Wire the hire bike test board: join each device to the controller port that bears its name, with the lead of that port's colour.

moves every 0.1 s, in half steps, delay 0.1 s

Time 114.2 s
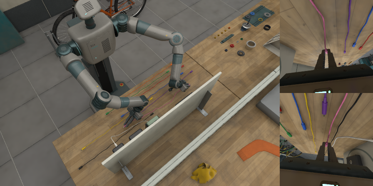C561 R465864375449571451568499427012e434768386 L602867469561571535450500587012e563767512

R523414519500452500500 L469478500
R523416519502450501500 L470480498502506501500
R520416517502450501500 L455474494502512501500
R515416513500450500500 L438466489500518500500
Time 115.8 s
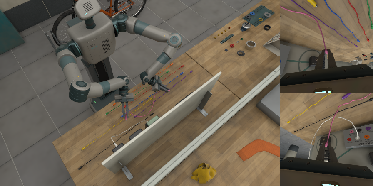C561 R470818373506571430600500508012e414722376 L551847443570571494509500600012e558755496

R492450485498474499500 L374462419500544500500
R490450484498476499500 L374464419500544500500
R490450484500476500500 L373464421500544500500
R492448485500476500500 L371464420500546500500
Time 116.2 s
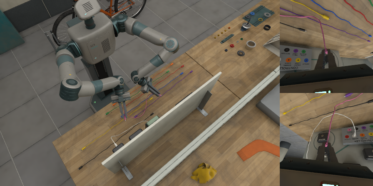C561 R469811370516570431598499522012e405715374 L531842430567571477533499594012e551752483

R492448485500474500500 L371462420500546500500
R492450485500474500500 L371462420499546502500
R492450485500474500500 L372462423499546502500e439464435
R493446484500472500500 L375464425499544502500e438468440
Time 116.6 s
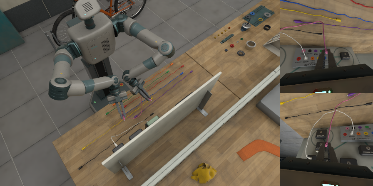C561 R468804367524571433594500534012e393709373 L514837418560571463553499585012e542749471

R493438481498470499500e395490484 L381466427500542500500
R500432469498466499500e385502484 L399480422500538500500
R513430448500462500500 L423502414500534500500
R522440440498466499500 L463530408500526500500
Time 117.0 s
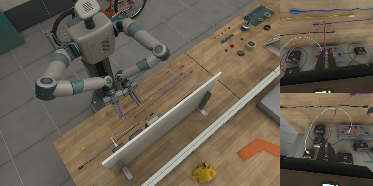C561 R467794363536571439586500551012e378706371 L493832404549571449573499569012e532744461

R526460448498476499500 L508558407499518502500
R520480467 L542578410
L563588414
R515496489 L571592416
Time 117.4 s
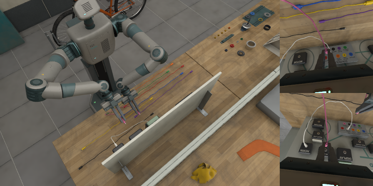C561 R470788355544570444579499561012e366707370 L493841389544571445579499562012e529748458

R520500480 L573592417
R531504461 L570586418
R545508444 L569574422
R550510441e542516494 L561554431
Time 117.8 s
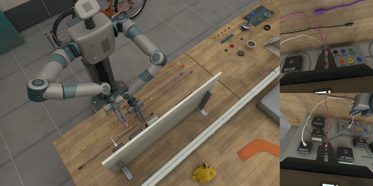C561 R474788350544570444579500561012e367708370 L504855375543571445579500561012e528758458

R544508448e538512495 L551534446
R531504463 L535516464
R518502481 L521506481
L511500491
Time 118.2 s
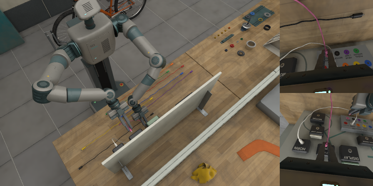C561 R481790342544570444579500561012e372709369 L511861366543571444579500561012e527763457

hold
hold
hold
hold
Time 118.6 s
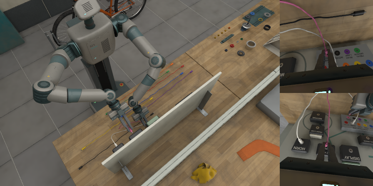C561 R481790341544570444579499561012e373710369 L512861365543571444579500561012e526764457

hold
hold
hold
R502496504 L502498504
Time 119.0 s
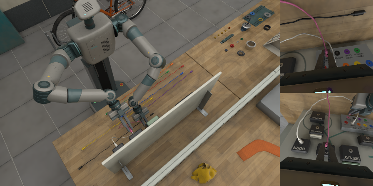C561 R481790341544570444579499561012e373710369 L512861365543571444579500561012e526764457

R503496505 L503498505
hold
L503498505
hold
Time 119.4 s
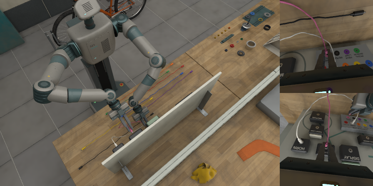C561 R482790341544570444579499561012e374710369 L512861365543571444579500561012e527764457

hold
hold
hold
hold
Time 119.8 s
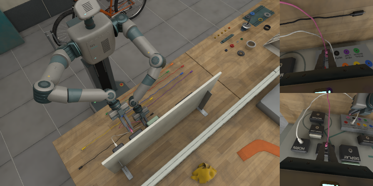C561 R482790341544570444579499561012e374710369 L512861366543571444579500561012e527764457

hold
hold
hold
hold
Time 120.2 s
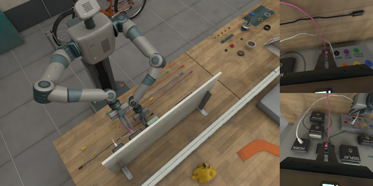C561 R482790341544570444579499561012e374710369 L512861366543571444579500561012e527764457

hold
hold
hold
hold
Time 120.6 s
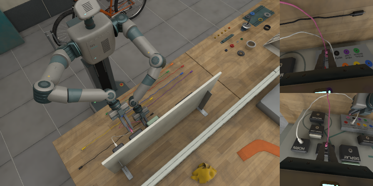C561 R482790341544570444579499561012e374710369 L512861366543571444579500561012e527764457

R506498500502500501500 L504496495
R512498495 L508496491
R515498492500500503500 L510496488
R515496489 L510496488
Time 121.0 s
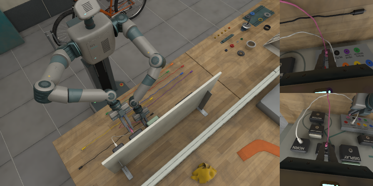C561 R483790340544571445579499562012e374710369 L513861364543571444579500561012e527764457

R513496488 L513498488498500499500
R513496488498500499500 L514496486
R512498486 L514496486
R513498485497500497500 L516496485497500497500
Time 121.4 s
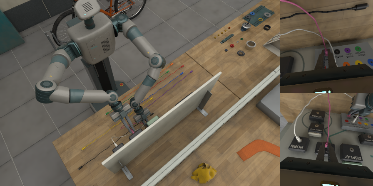C561 R485790338543571444579500562012e376710369 L515861362543571444579500561012e526764457

R514498480 L518496481
R518498476495500496500 L522496480495500496500
R519498474 L526496475
R520498473 L529496472494500495500
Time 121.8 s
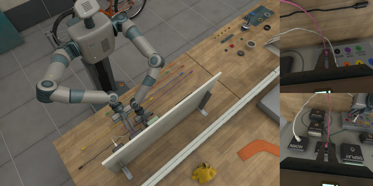C561 R486790337544571444579500562012e377711369 L515861361543571444579500561012e525765457

L529496472
R519498471
hold
R519498471493500496500
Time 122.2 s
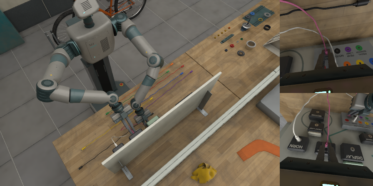C561 R486790337543571445579500562012e378712369 L516861361543571444579499561012e525766456

hold
hold
R511498483495500496500 L513496488495500496500
R504498495497500497500 L505496497497500497500
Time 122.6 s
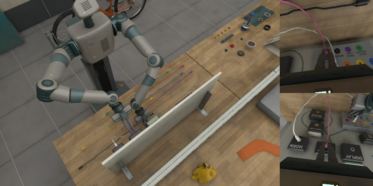C561 R486790337543571445579500562012e379712369 L516861361543571444579499561012e525766456

R499498504498500499500 L499498504498500499500
R495498509500500500500e495490503 L495498509500500500500
R494498510 L495498509
hold
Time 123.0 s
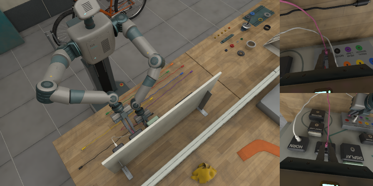C561 R486790337543571445579500562012e377711369 L516861361544571444579499561012e526765456

hold
hold
R498494506500500500500 B500500500
hold
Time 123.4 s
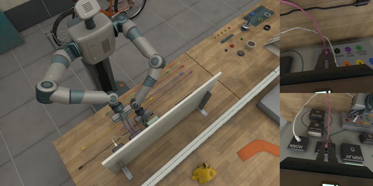C561 R486790337544571445579500562012e377710369 L516861361544570444579499561012e526764456

hold
hold
R499496504
hold
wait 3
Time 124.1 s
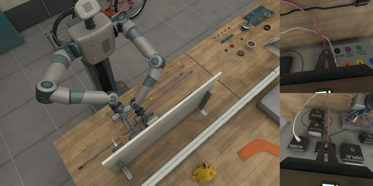C561 R486790337544571445578500562012e377710369 L516861361544570444579499561012e526764456

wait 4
R499496504500500500514 L495498509502500501514
hold
hold
hold
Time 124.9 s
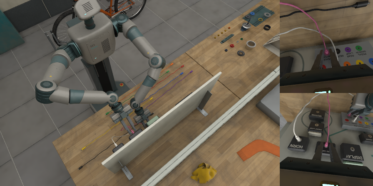C561 R485790337544571445578499562026e377710369 L515861361543571444579499561026e526764456

R497494510 L498490509
R485478524502500501500 L485474524
R469458542 L468452544498496499500
R454440563 L449436569498488499500
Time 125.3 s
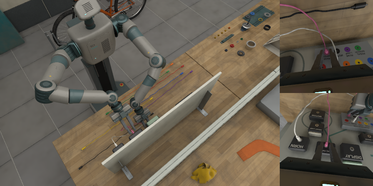C561 R484789338544571445579499562026e376709369 L514859363543571445579499561026e527763457

R441436579 L441430594500478500500
R432442586499502502500e453456521 L445434614500468500500
R424468583499508502500e462466517 L471448627500460500500
R420508566499518502500e478484507 L512468634500456500500
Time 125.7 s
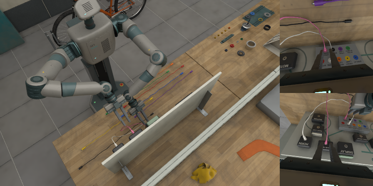C561 R475779350544571445579500562026e368703372 L506849377550571450572500570026e528757457

R418550544502528501500e497510495 L555484633500456500500
R424582522502534501500e517536483 L584498629500458500500
R434598510502538501500e532566469 L598506625501460498500
R448604508499540502500e554582464 L602508624501460498500
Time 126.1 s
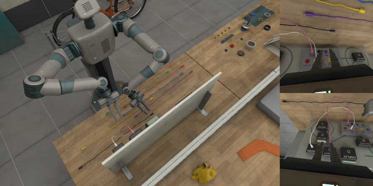C561 R464785356537572440585500552026e365702372 L511846395559571460556500583026e533755462

R466602516499542502500 L604508622501460498500
R487594528499544502500 L602508624500460500500
R508584541499544502500 L602508624500460500500
R526576553499544502500 L602508624500460500500
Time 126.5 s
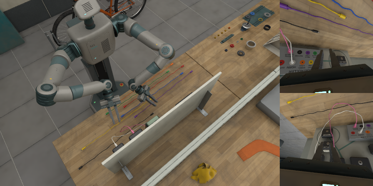C561 R457801358522572434595500532026e376714367 L528848414566571474537500593026e544756472

R539570562499544502500 L602508621500462500500
R547568569500544500500 L602506621501462498500
R550566571500544500500e660556544 L599506621500462500500
R551564572498542499500e652552553 L599506621500462500500
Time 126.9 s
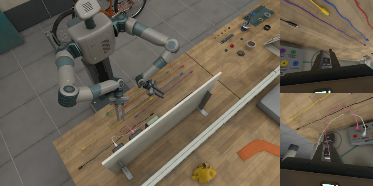C561 R463815368502572430600501504026e400723369 L546849435570571490514500599026e554757486

R551564572498542499500 L598506623500460500500
R550564574500542500500 L596506621501460498500
R552564575500544500500 L595506620501462498500e534496592
R550564574500544500500 L596506618501462498500
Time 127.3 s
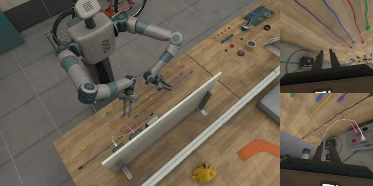C561 R472825379486571431598501481026e423732378 L562851454570571505493500600026e561757502

R550564574500542500500 L596506618500462500500
R550564574500542500500e597570577 L595506620500462500500
R550564574500542500500 L593506619500462500500
R551564572498542499500 L593506619500462500500
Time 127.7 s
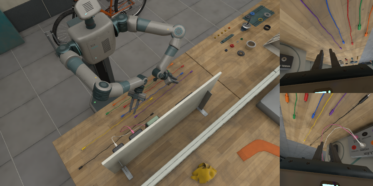C561 R480836390469571437591501458026e439744388 L578852473568571520472500596026e566756518

R552566575498542499500 L593506619500462500500
R550568574498542499500 L592506617500462500500
R545572570500542500500 L590512616501464498500e503518586
R538584561501540498500 L590524613501466498500e500524574
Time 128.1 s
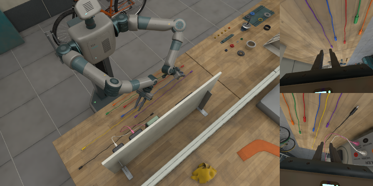C561 R488845401456570444580501440026e452757402 L591854489563571532455500589026e569756535

R521592544500532497500 L584540602501472498500e498532558
R499592517500520497500 L570558578e497532534
R483578496500510497500 L551560554500490500500
R478558486 L534554534
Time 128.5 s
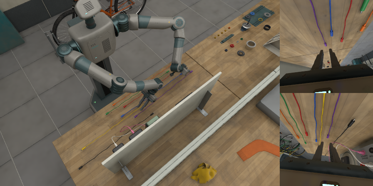C561 R492861408446570454566501425026e458771413 L606861507556571542441499581026e569760545

R480540486 L520538520
R487522491 L511524512
R493510496500500500500 L505512507
hold
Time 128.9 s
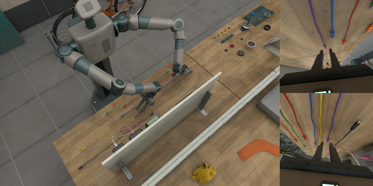C561 R490867406446571454565501424026e456776413 L610868510556571543440499580026e568764546

hold
hold
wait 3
R493500499 L494496498
hold
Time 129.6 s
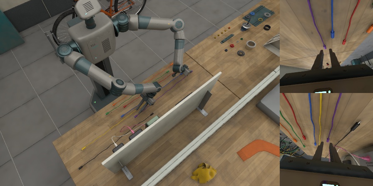C561 R490868406446571455565501424026e456777413 L610868510556571543440499580026e568764546

hold
R496498499
hold
hold
R491510489 L507510504500498497500
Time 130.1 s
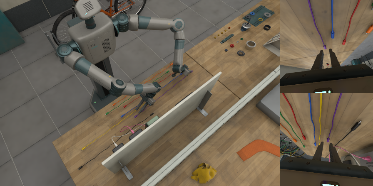C561 R489868406446571455565501424026e456777412 L610868510556571543440499580026e568764546

R484526479498498499500 L519524508500494497500
R478540471 L529536512500492497500
R476544466 L534540513498492499500
R476538472 L528538513
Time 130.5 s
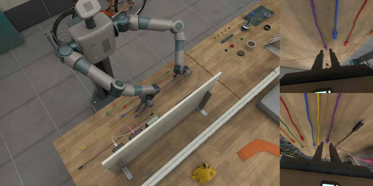C561 R488871403446570454566501424026e455779411 L613871511555570544438500578026e568766544

R480530480 L521530512
R485520487 L511520512
R488514492 L506510508
R491508495498500499500 L503504505
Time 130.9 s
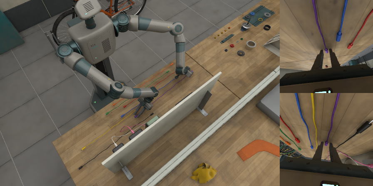C561 R485877399446570454566500425026e453782410 L617877513554571545436500577026e568770542

hold
L499500502
hold
hold
R497498500500500500474 L497498500501500498474
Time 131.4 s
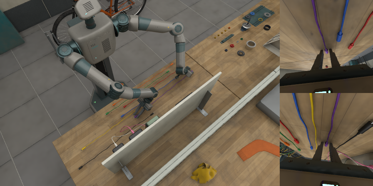C561 R484878399447570453566500425026e452783410 L618878514555571545436500577026e567770543

hold
hold
L499498502500500500500
R499494502 L497494500
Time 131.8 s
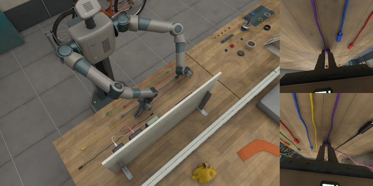C561 R484878399447570453566500425012e453783410 L618878513555570545436500577012e567770542

R500474503501498498500 L496474499500502500500
R503448505501496498500 L492448494500506500500
R507428511500486500500 L490430481500520500500
R508420515500478500500 L486422470500534500500
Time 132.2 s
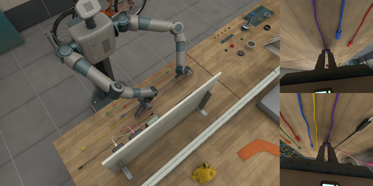C561 R485874399448571453567500426012e452780408 L617874513556570544438500578012e568769544

R510422519500472500500 L486428464500544500500
R512426520500468500500 L487438463500546500500
R513424522500462500500 L491456471500536500500
R516420524500458500500 L493470478500524500500
